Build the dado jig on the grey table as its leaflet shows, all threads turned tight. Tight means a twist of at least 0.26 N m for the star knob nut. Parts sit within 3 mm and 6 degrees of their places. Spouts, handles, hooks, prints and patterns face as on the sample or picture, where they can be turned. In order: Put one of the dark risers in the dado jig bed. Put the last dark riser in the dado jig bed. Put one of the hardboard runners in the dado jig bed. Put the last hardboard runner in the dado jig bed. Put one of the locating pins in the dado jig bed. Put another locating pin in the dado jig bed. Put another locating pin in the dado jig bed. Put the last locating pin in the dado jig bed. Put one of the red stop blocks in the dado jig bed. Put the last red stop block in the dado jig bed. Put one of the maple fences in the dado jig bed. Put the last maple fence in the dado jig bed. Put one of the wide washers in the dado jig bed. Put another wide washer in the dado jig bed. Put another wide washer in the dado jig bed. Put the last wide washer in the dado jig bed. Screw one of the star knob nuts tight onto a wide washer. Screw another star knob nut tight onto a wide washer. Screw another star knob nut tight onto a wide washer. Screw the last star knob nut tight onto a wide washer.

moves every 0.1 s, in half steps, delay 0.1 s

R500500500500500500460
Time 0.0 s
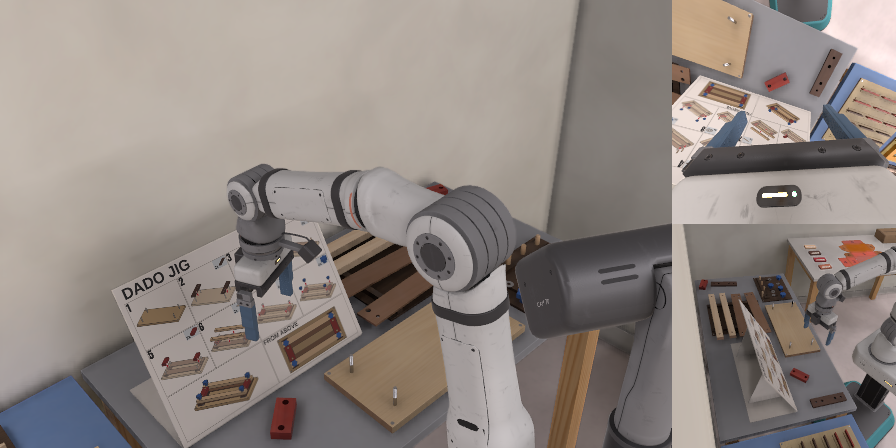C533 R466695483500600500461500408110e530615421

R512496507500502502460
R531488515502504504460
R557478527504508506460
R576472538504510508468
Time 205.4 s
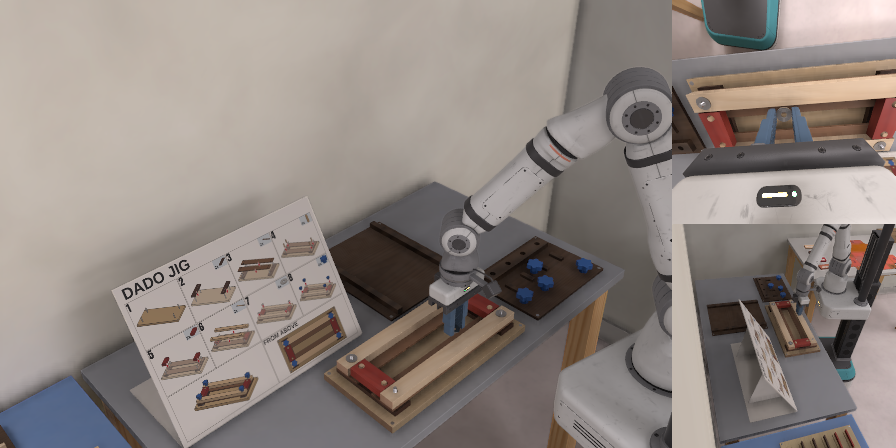C533 R547746528501600501426501433022e611622516

R424498418
R424498418
R424502418
R428506421
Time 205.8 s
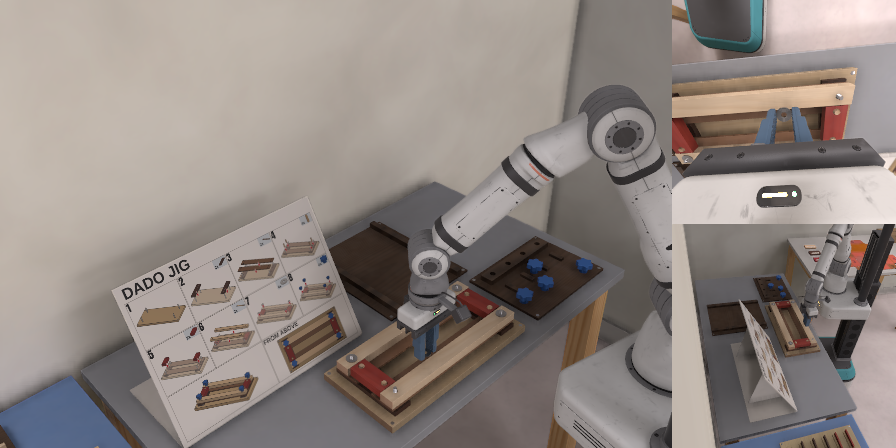C533 R531745511501600501426501433022e601626509

R441514437
R458518456
R479514477
hold
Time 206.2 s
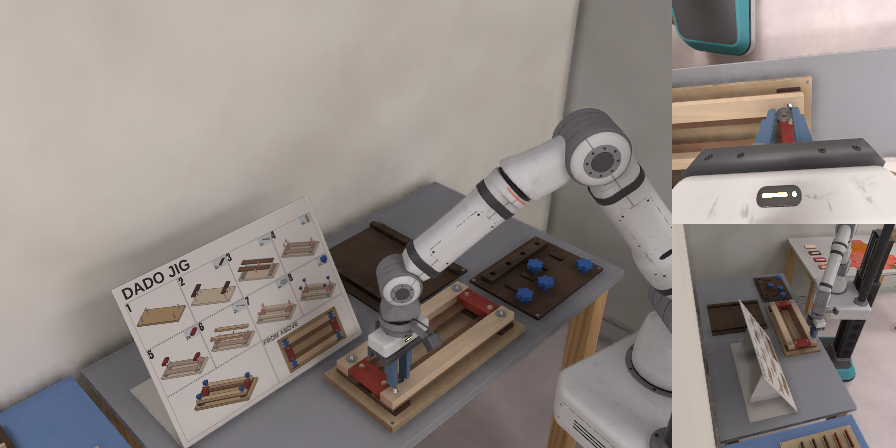C533 R520747498501600501426501433022e591633503

hold
hold
hold
hold
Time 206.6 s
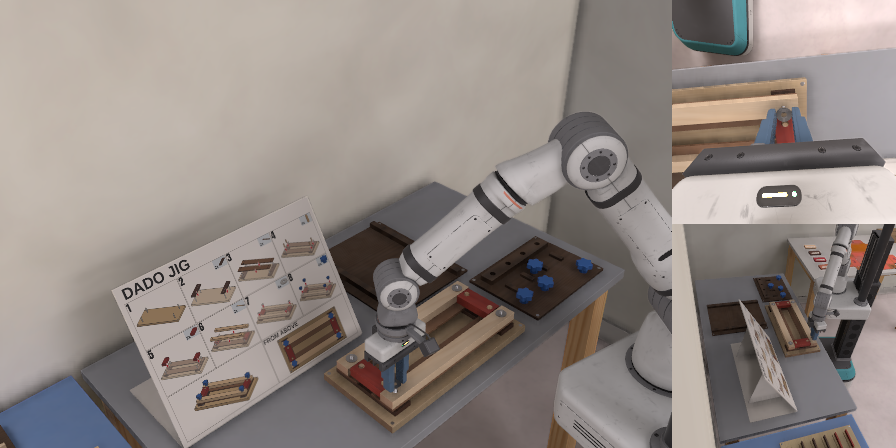C533 R518749496500600500426500433022e590633503

R500502500
R502506502
R502510502
R500510500
R500510500
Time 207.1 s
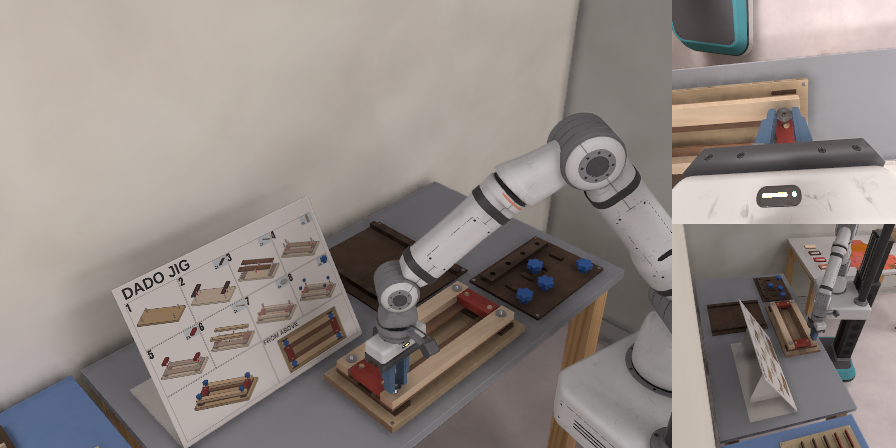C533 R518750496500600500426500433022e590633503

R500512500
R500512500
R500510500
hold
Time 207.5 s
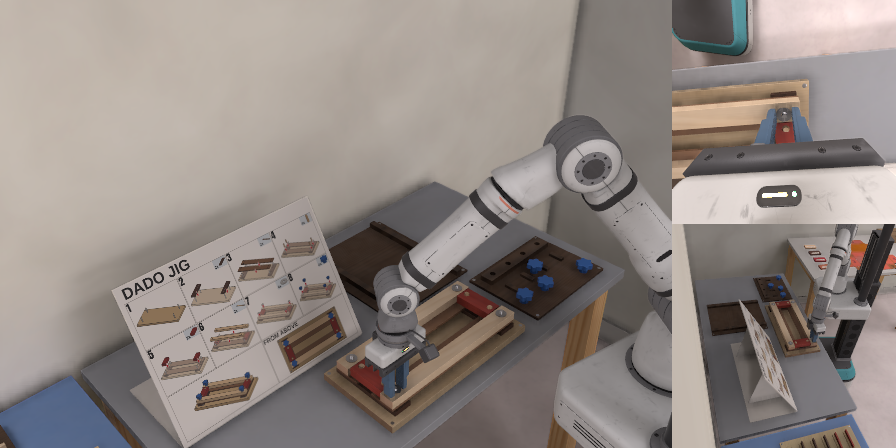C533 R518753496500600500426500433022e589634503

hold
hold
R500500500500500500516
hold
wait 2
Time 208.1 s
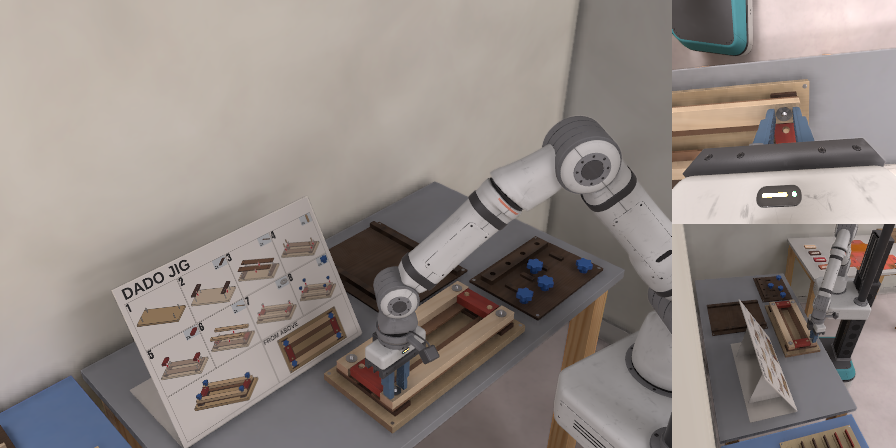C533 R518753496500600500426500433024e588635503

hold
hold
R500492500
R500474500
R508458508500494500500
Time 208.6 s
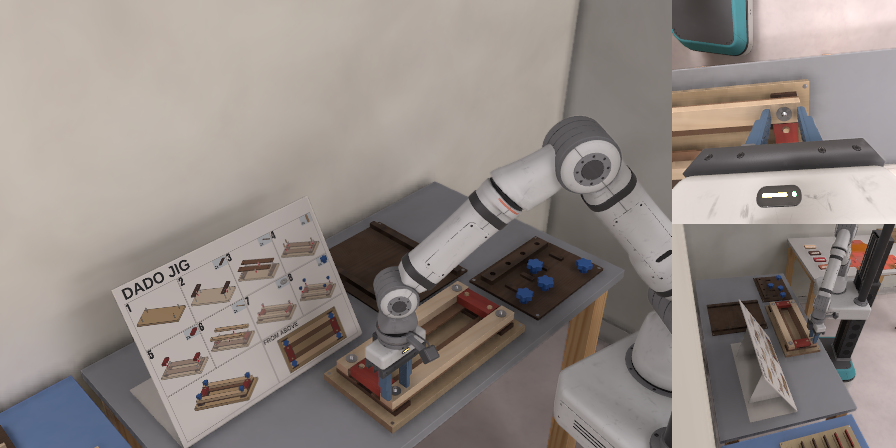C533 R518753496500600500426500433038e589635503

R527450531500480500500
R544456552500470500500
R555472565500464500500
R559486569500462500500
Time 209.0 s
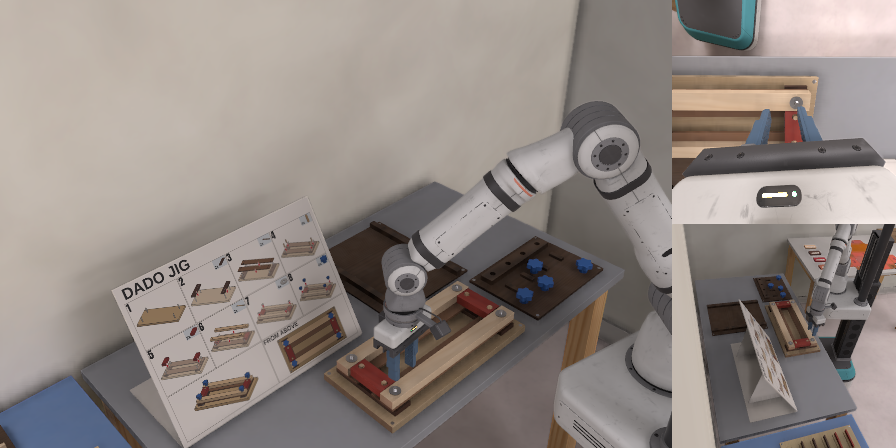C533 R523743502500600500435500424038e597629506

R559494571500464500500
R559496571500464500500
R559498569502462498500
R559500569502462498500
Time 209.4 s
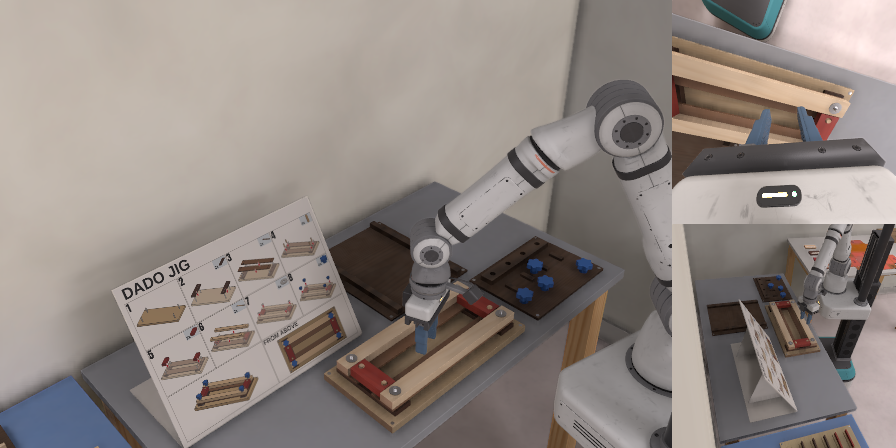C533 R534742515500600500455499411038e606623512

R559500569502462500500
R559500571500464500500
R559498571500464500500
R559498569502462500500
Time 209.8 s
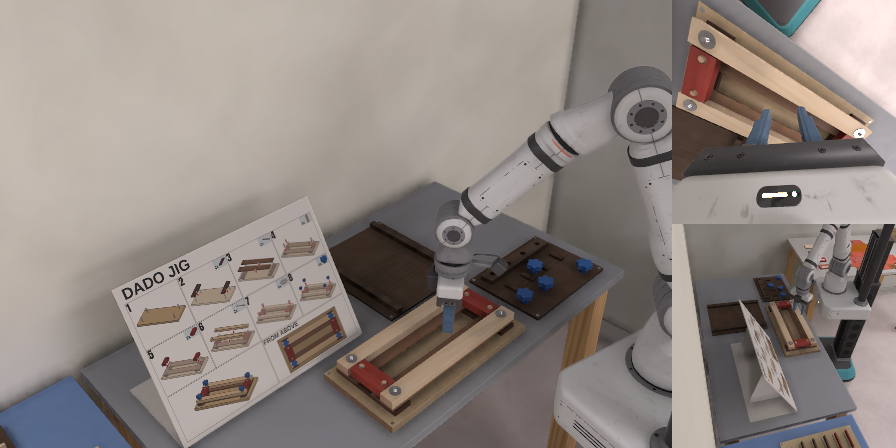C533 R548742532500600500484500401038e614620517

R559500569502462500500
R559500569502462498500
R559500571500462498500
R559498571500462500500
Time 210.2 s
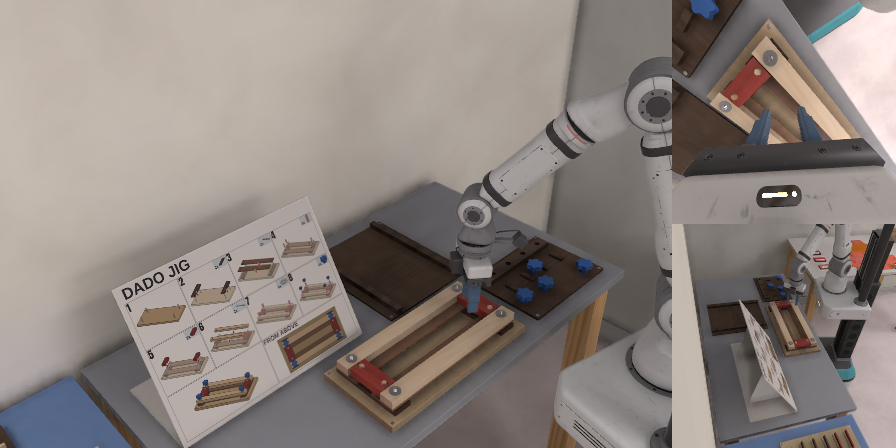C533 R559742544499600500508500400038e622618521

R561500569502464500500
R559500569502464498500
R559500569502462498500
R559500571502462500500
